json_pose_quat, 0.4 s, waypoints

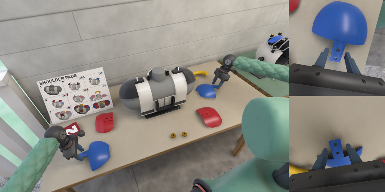R 758 -465 45, 1 24 -97, -100 7 0, 53. L 540 550 45, -2 -23 -97, -100 6 0, 46. Base. Camera 26 316 827, 71 -20 -67, -32 -95 -6
{"right": {"position": [0.758, -0.465, 0.045], "rotation": [0.088, -0.678, 0.724, 0.085], "gripper": 0.053}, "left": {"position": [0.540, 0.550, 0.045], "rotation": [0.088, 0.682, -0.722, 0.079], "gripper": 0.046}, "base": [0.000, 0.000, 0.000]}

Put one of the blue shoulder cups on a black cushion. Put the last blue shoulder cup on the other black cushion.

{"right": {"position": [0.759, -0.465, 0.047], "rotation": [0.087, -0.678, 0.724, 0.085], "gripper": 0.021}, "left": {"position": [0.540, 0.550, 0.046], "gripper": 0.021}}
